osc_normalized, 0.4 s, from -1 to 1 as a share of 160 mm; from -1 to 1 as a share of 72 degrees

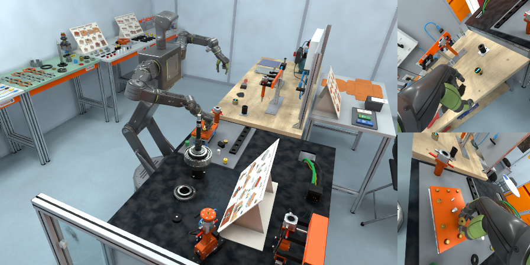R 438 -257 955, 0 -1 -100, 65 76 -1, 15, tips 13 32 124, 24 63 125, 6 62 125, -10 43 56, -22 42 51. L 317 397 1067, 0 0 -100, -99 17 0, 34, tips 15 -13 124, 15 -80 125, 6 -43 74, -10 -40 66, -21 -39 60. Base. Camera 940 -1587 1834, -31 78 -54, 92 39 3

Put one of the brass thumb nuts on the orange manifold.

[-0.001, 0.004, 0.000, -0.001, -0.004, -0.384, 0.99, 0.000, 0.000, 0.000, -0.002, -0.008, -0.002, 0.000, 0.000, 0.000, 0.000, 0.000, 0.000, 0.000, 0.000, 0.000, 0.000, -0.003, 0.001, 0.000, 0.000, 0.000, 0.30, 0.000, 0.000, 0.000, 0.000, 0.000, 0.000, 0.000, 0.000, 0.000, 0.000, 0.000, 0.000, 0.000, 0.000, 0.000, 0.000, 0.000, 0.000]
